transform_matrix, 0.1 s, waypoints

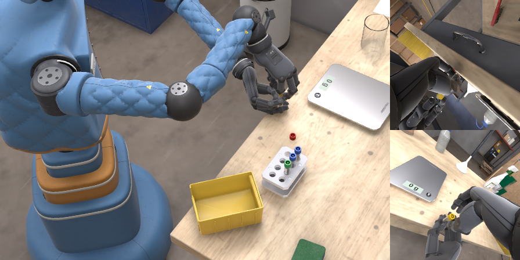R 647 -235 93, 1 0 -100, 59 -81 1, 32, tips 16 22 123, 26 71 125, 6 71 124, -13 41 67. L 659 -236 30, 88 -48 -3, 46 82 33, 0, tips 27 -50 119, 25 -60 123, 6 -33 82, -13 -48 117. Camera 315 -1375 1409, 5 62 -78, 98 -17 -7
right matrix: 0.810 0.586 0.011 0.647 0.586 -0.810 0.001 -0.235 0.010 0.005 -1.000 0.093; gripper: 0.032; thumb: 0.016 0.022 0.123; index: 0.026 0.071 0.125; middle: 0.006 0.071 0.124; ring: -0.013 0.041 0.067
left matrix: 0.130 0.461 0.878 0.659 0.304 0.824 -0.478 -0.236 -0.944 0.328 -0.033 0.030; gripper: 0.000; thumb: 0.027 -0.050 0.119; index: 0.025 -0.060 0.123; middle: 0.006 -0.033 0.082; ring: -0.013 -0.048 0.117

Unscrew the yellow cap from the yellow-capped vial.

right matrix: 0.804 0.594 0.005 0.647 0.594 -0.804 0.000 -0.235 0.004 0.003 -1.000 0.089; thumb: 0.017 0.022 0.123; index: 0.025 0.070 0.125; middle: 0.006 0.070 0.124; ring: -0.013 0.040 0.067
left matrix: 0.130 0.460 0.878 0.658 0.305 0.824 -0.477 -0.236 -0.944 0.330 -0.033 0.030; thumb: 0.026 -0.064 0.111; index: 0.024 -0.049 0.119; middle: 0.006 -0.038 0.092; ring: -0.012 -0.039 0.111
